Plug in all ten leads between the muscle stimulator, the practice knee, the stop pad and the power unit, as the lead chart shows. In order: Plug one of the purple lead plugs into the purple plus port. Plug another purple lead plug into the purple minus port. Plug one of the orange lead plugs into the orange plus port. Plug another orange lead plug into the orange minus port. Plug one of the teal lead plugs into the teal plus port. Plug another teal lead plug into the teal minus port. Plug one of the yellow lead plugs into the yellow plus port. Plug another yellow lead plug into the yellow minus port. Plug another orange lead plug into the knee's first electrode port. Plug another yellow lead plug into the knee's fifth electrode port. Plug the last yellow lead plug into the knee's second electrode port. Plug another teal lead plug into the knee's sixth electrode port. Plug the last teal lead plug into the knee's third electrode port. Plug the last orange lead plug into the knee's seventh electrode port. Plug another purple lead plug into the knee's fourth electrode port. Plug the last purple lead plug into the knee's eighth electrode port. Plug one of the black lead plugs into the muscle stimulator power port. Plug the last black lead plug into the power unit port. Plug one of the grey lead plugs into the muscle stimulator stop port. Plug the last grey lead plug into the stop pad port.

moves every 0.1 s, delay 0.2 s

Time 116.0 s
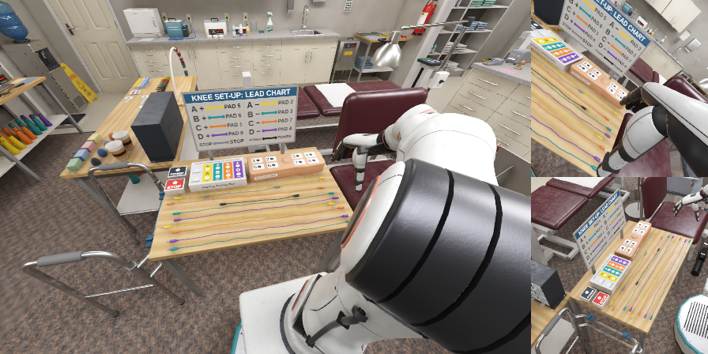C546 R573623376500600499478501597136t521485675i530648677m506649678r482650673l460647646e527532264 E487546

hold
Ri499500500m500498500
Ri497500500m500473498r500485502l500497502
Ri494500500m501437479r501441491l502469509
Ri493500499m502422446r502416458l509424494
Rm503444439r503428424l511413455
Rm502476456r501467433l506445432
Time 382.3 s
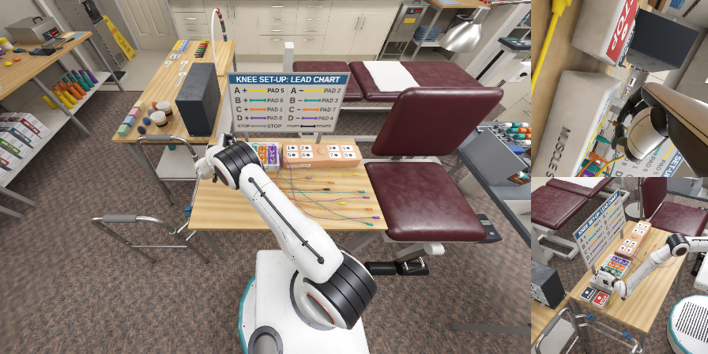C554 R469692440583528549449502586000t523555655i526580657m509565588r486562579l468560571e482594326 E500554

R501504499
R501505499500500501500
R501505499
hold
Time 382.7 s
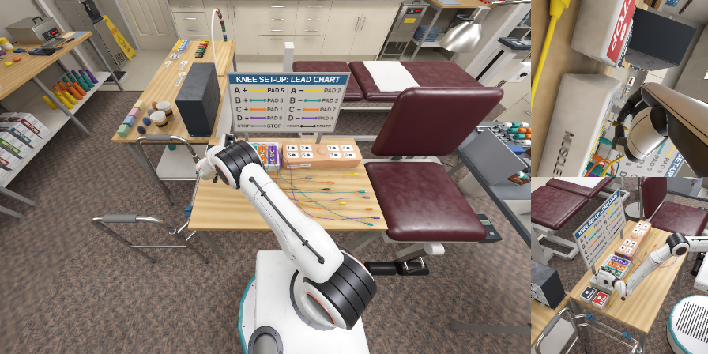C554 R469694440581531549449498586000t523555655i526580657m509565588r486562579l468560571e482594326 E500554

Rt503511495i502489494m500499501l501500501
Rt503513494i502487493
Rt504515493i503485492
Rt504518491i503482490
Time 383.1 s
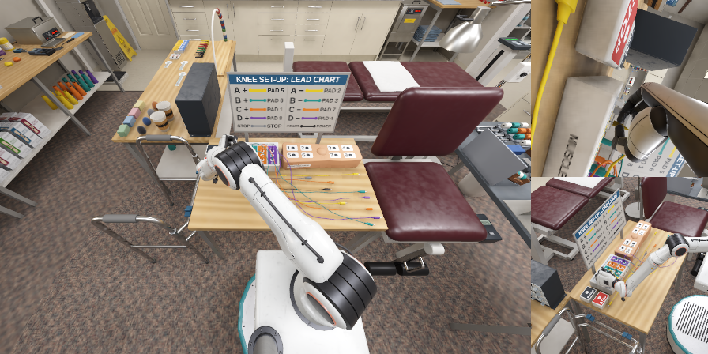C554 R469695440581532549449498586000t523555655i526580657m509565588r486562579l468560571e482595327 E500554

R501501498t504519489i503480488
Rt504520489i502479487
R502502498
R502502499
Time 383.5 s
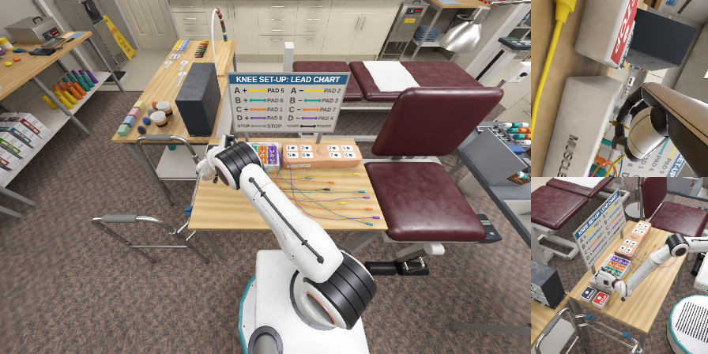C554 R469695440581532549449497586000t523555655i527580658m509564589r486562579l469560572e482595327 E500554

R502502499
R502503498
hold
R502503498
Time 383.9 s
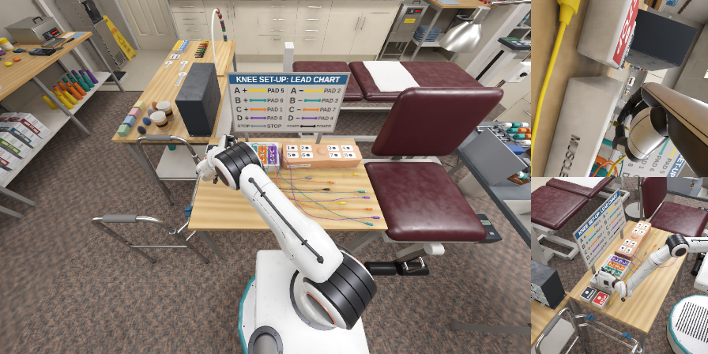C554 R469696440581532549449497586000t522555655i526580658m509564589r486562579l469560572e482595327 E500554

hold
hold
hold
R502501498
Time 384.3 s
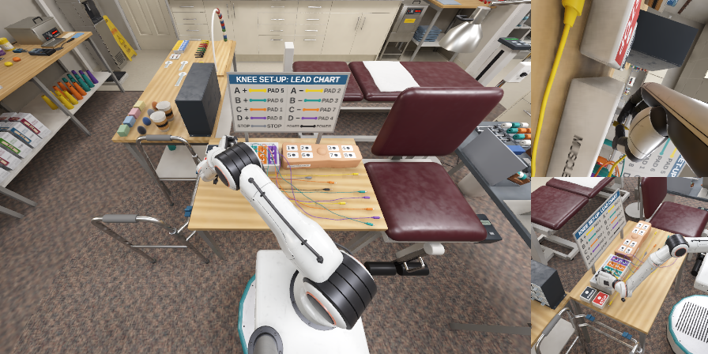C554 R469696440581532549449497586000t522555655i526580658m509564589r486562579l469560572e482596327 E500554

hold
R502502498
R502502499
hold
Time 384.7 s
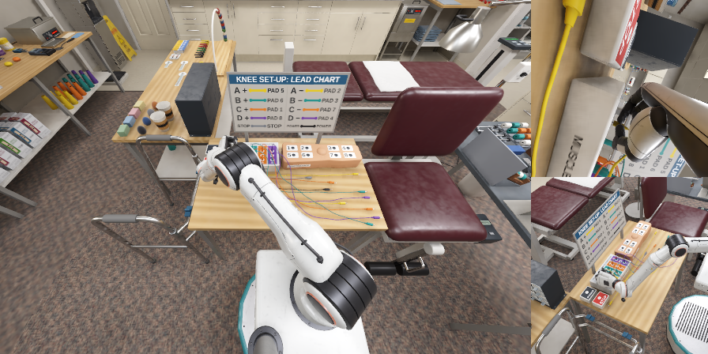C554 R469696440581532549449497586000t522555655i526580658m509564589r486562579l469560572e482596327 E500554

R502503498
hold
hold
Rr500499500
